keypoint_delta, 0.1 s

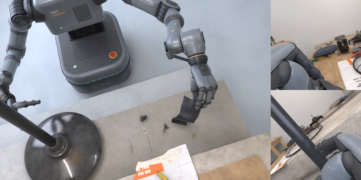R -570 1080 419, 98 18 -8, -7 -9 -99, 96, tips 17 -13 122, 29 106 124, 6 107 125, -18 107 121. L 106 905 360, -12 79 -61, -43 51 75, 0, tips 17 -39 124, 24 -51 125, 6 -47 124, -14 -43 56. Camera 1302, -11 90 42, 99 12 0

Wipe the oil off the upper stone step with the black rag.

R500500500499500500500500500 L510493463500497495501497496t504469484i498519491m500512492r500500500
